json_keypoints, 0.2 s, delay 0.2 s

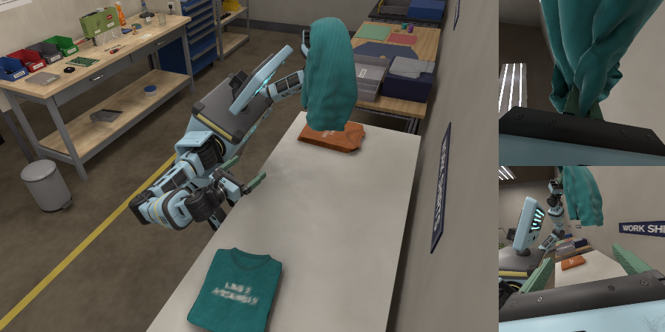R 366 -421 1306, 31 95 9, 95 -31 1, 110. L 470 -27 1611, 46 -82 35, 87 49 -1, 12. Base. Camera 762 -1165 2013, -36 68 -64, 90 44 -3
{"right": {"points": [329.3, -534.6, 1294.7, 304.3, -400.9, 1304.8, 427.9, -441.0, 1306.3]}, "left": {"points": [415.0, 70.7, 1568.5, 484.0, -19.5, 1610.4, 456.3, -34.9, 1610.8]}, "base": [0.0, 0.0, 0.000]}

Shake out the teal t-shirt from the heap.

{"right": {"points": [329.2, -534.5, 1294.5, 304.2, -400.7, 1304.7, 427.8, -440.9, 1306.2]}, "left": {"points": [414.1, 70.2, 1569.5, 481.4, -20.8, 1611.4, 458.6, -33.7, 1611.8]}}
